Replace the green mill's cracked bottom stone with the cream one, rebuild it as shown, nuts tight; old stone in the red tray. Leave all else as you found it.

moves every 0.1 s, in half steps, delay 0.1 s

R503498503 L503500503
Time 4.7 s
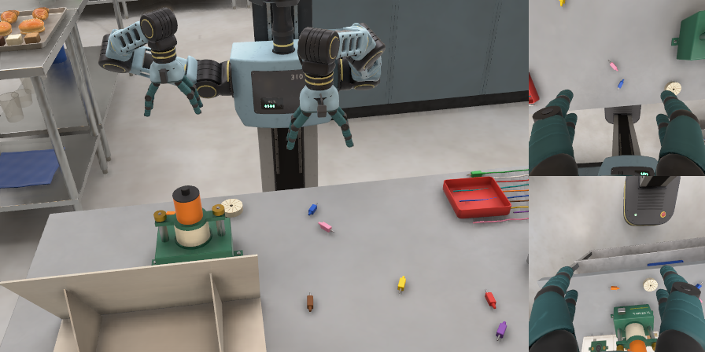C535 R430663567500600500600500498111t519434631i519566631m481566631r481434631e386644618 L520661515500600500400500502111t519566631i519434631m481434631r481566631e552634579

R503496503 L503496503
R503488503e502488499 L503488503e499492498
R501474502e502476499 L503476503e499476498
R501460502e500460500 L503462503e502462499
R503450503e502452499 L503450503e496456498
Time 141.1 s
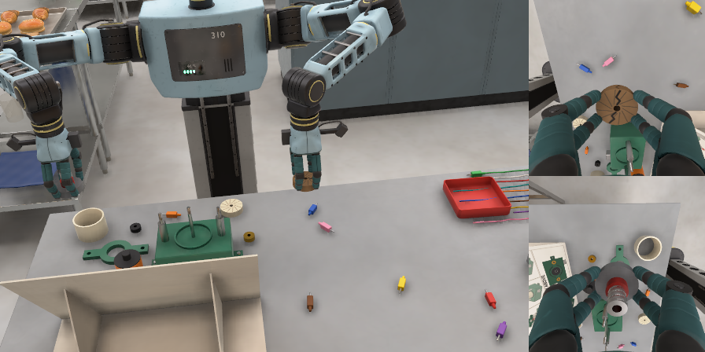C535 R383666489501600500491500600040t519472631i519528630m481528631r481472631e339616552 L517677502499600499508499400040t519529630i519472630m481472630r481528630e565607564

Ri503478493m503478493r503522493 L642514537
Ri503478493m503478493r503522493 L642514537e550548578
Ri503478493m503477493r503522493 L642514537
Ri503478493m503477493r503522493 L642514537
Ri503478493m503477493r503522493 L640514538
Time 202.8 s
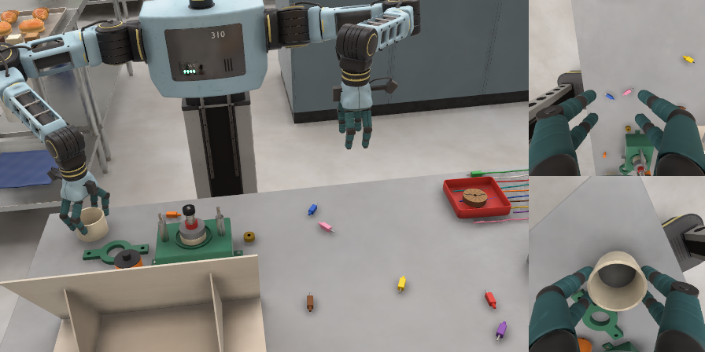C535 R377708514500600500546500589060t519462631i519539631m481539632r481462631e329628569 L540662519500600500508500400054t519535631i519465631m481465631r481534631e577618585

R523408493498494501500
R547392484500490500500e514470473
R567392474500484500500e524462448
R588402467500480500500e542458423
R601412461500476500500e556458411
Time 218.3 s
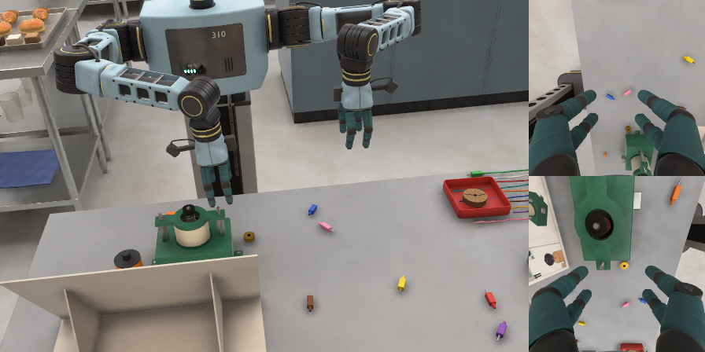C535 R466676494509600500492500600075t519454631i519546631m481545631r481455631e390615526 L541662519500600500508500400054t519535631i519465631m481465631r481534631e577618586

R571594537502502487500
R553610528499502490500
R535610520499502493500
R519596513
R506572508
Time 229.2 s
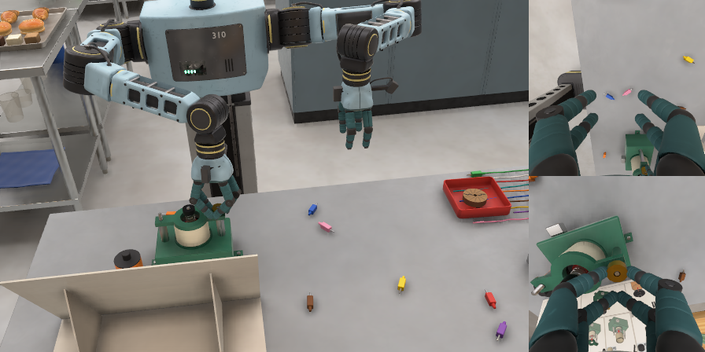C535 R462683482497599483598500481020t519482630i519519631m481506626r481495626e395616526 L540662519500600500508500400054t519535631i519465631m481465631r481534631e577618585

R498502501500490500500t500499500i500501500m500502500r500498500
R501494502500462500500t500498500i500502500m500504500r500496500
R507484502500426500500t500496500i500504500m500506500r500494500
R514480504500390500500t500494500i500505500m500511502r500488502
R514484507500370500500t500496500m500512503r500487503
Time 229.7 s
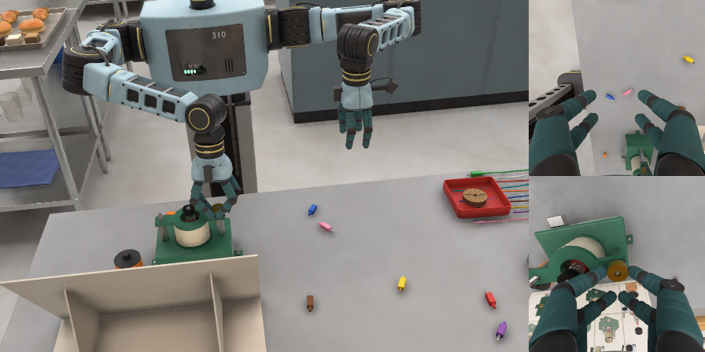C535 R462682482500599483600500501026t519480630i519522631m481510626r481491627e394616526 L540662519500600500508500400054t519535631i519465631m481465631r481534631e577618585

R515492511498358501500i500501500m500510504r500489504
R512496514497354500500m500507503r500492503
R510498518499352498500t500500501
R507498520500354500500m500503501
R503498521500354500500m500501500
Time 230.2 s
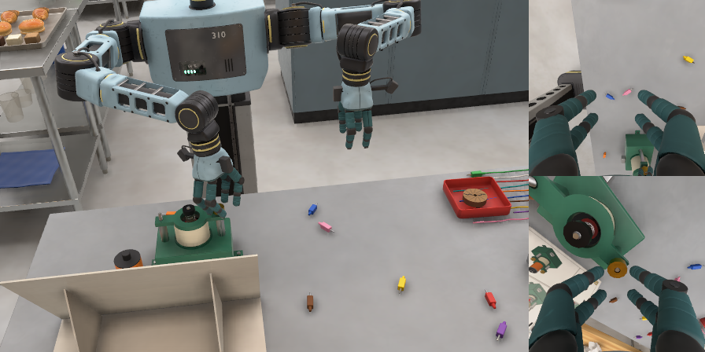C535 R466680485516599493540500592033t519476631i519525631m481523631r481476631e390620525 L540662519500600500508500400054t519535631i519465631m481465631r481534631e577618585

R497498521500354500500
R493498522500352500500
R488498520500352500500
R486498517500352500500
R483500514500352500500
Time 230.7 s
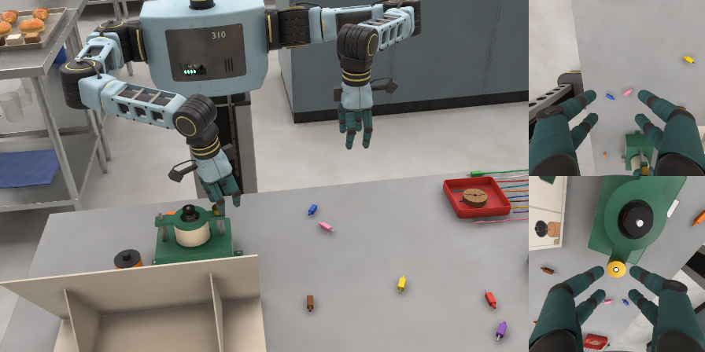C535 R465680489513599511436500577032t519476631i519525631m481524631r481476631e394624525 L540662519500600500508500400054t519535631i519465631m481465631r481534631e577618585

R481498511500354500500
R478498508500354500500
R477498504500354500500
R477498498500352500500
R481498493500352500500
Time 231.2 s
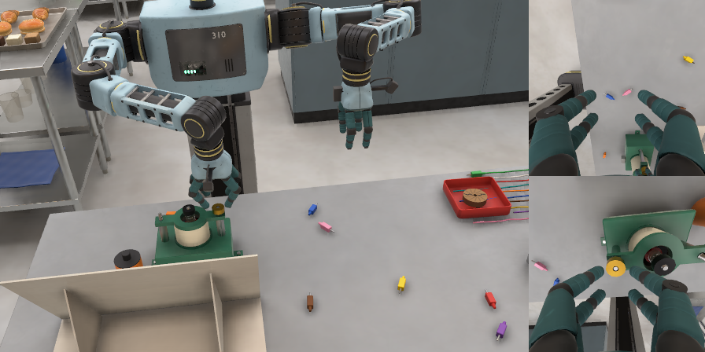C535 R461680491496599517403500477032t519476631i519525631m481524631r481476631e400624525 L540662519500600500508500400054t519535631i519465631m481465631r481534631e577618585

R482498489500352500500
R486498486500354500500
R490500485500354500500
R491508484500358500500
R497518484500366500500
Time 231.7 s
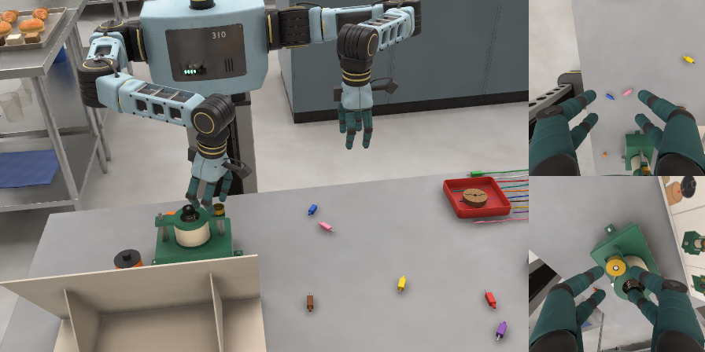C535 R458680487483599504477500403032t519476631i519525631m481524631r481476631e401623525 L540662519500600500508500400054t519535631i519465631m481465631r481534631e577618585

R498518488500398500500
R498512494500442500500
R499504498500476500500
R498500501
hold
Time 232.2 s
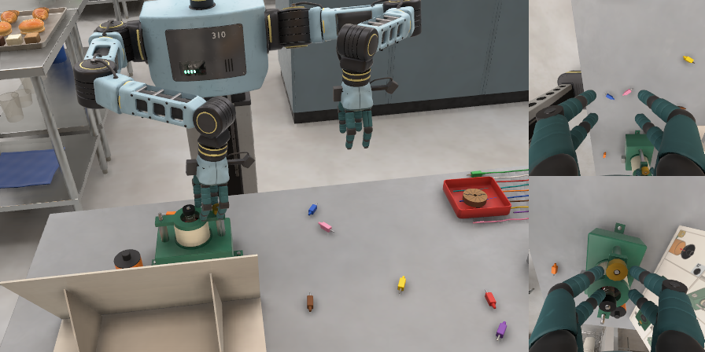C535 R458683485484599495533500406032t519476631i519525631m481524631r481476631e400623525 L540662519500600500508500400054t519535631i519465631m481465631r481534631e577618585

Rt500502500i500498500r500501500
R497498503500502500500t500506500i500494500m500490501r500510500
R497498503500504500500
R497498503500506500500t500506500i500494500m500495500r500505500
R497500503499508498500t500502499i500498499m500498499
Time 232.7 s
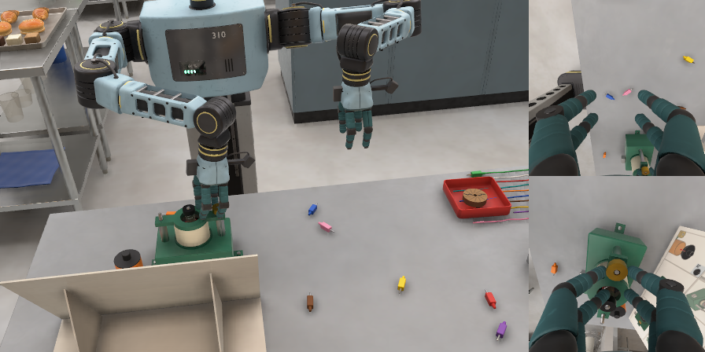C535 R458683485484598495532500405025t519480632i519521632m481517632r481483631e400623525 L540662519500600500508500400054t519535631i519465631m481465631r481534631e577618585

R497500503499508498500t500510496i500486495m500488495r500511495
R497500503500508500500t500517493i500475489m500478489r500523489
R498498504500512500500t500521491i500469485m500474486r500527486
R500498506500518500500m500483490r500518490
R499498508500538500500t500521491i500470485m500483490r500517490
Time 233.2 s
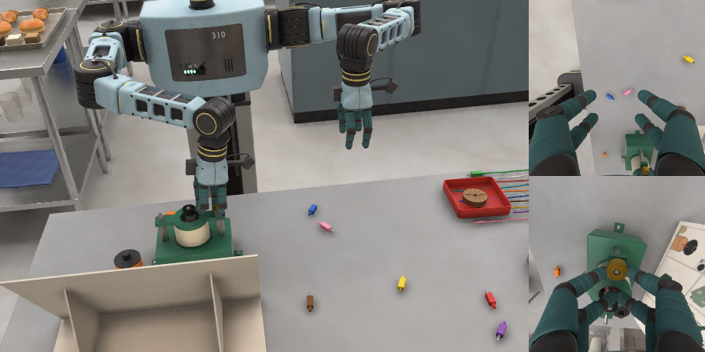C535 R458683485483598496525500403020t519482631i519518631m481505627r481495627e400624525 L540662519500600500508500400054t519535631i519465631m481465631r481534631e577618585

R499498511500568500500
R500498516499602498500
R503498519499626498500
R508498519500640500500
R511498517500646500500e504504502
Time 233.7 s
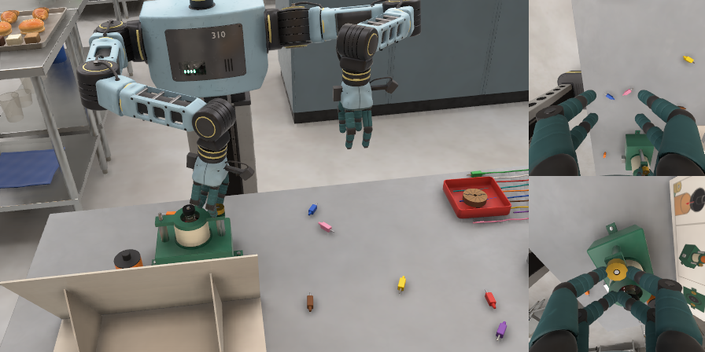C535 R458683488484599506463500407020t518482631i519518631m481505627r481495627e401625525 L540662519500600500508500400054t519535631i519465631m481465631r481534631e577618585

R514498514500648500500e496500501
R516498510499650498500
R517498504499650498500
R517498499499650498500
R516498494502648499500
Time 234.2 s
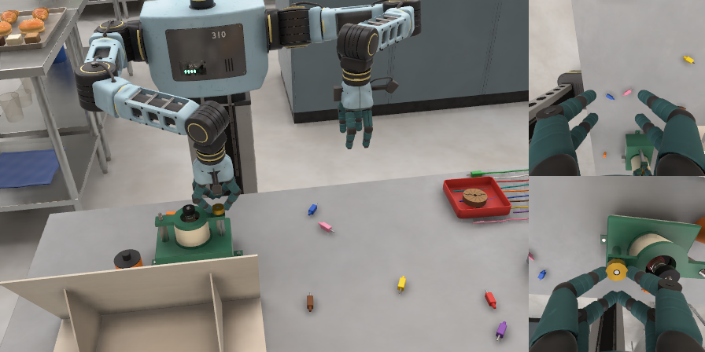C535 R463683492500599517400500503020t518482631i519518631m481505627r481495627e399626525 L541662519500600500508500400054t519535631i519465631m481465631r481534631e577618585

R515498490500648497500
R511498485499650498500
R507498484499650498500
R504498480500650500500
R499498480502648499500
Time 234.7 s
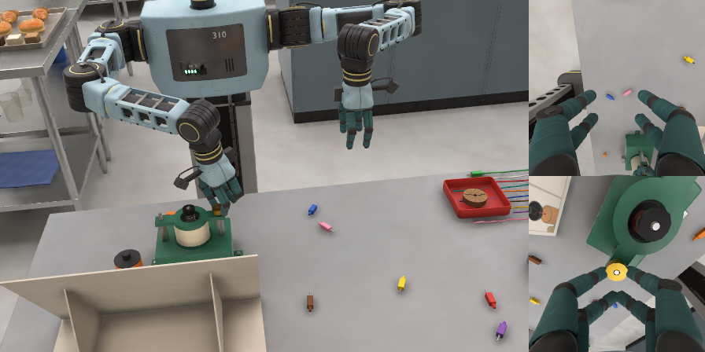C535 R467683489515599509448500585020t518482631i519518631m481505627r481495627e393625525 L541662519500600500508500400054t519535631i519465631m481465631r481534631e577618585

R493498480502648499500
R489498481499648498500
R484498482500650500500
R480498486500650500500
R478498490500648500500
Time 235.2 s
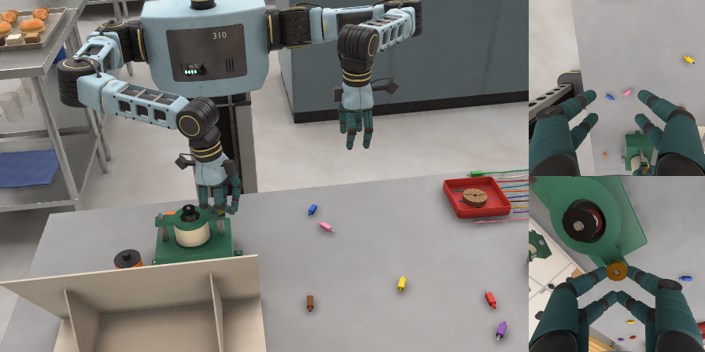C535 R466683483514598489563500578020t518482631i519518631m481505627r481495627e390621525 L541662519500600500508500400054t519535631i519465631m481465631r481534631e577618585

R476498494500648500500i499470484e521472503
R475498498500640500500i499470484e525478502
R476498502500628500500i499470484
R481498506500594500500i499470484
R490496506498554501500i498469484
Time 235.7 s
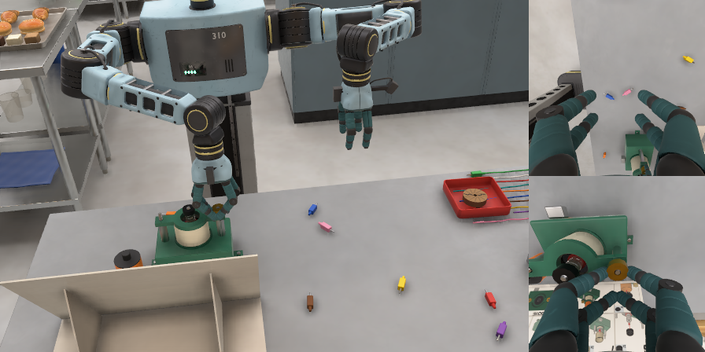C535 R462683481500598483600499497020t518483630i519519631m481505627r481495627e393617525 L540662519500600500508500400054t519535631i519465631m481465631r481534631e577619585

Ri498469484
Rt501519492i498469484
Ri498469484
R497498503i498469484
Ri498469484
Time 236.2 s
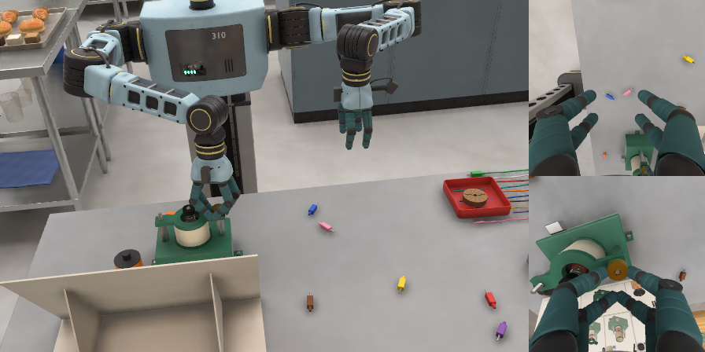C535 R461683481497598482598500481019t519483630i519519631m481505627r481495627e395617526 L540662519500600500508500400054t519535631i519465631m481465631r481534631e577619586

R498498504i498469484
Ri498469484
Ri498469484
R497498503i498469484
hold
Rm500484490r500516490
Rr500515490
Rm500485490
Rr500514490
Rm500486491
Rm500487491r500513491
Rt500515494i500476489m500491494r500509494
R500498506500494500500t500505498i500491497m500500498r500500498
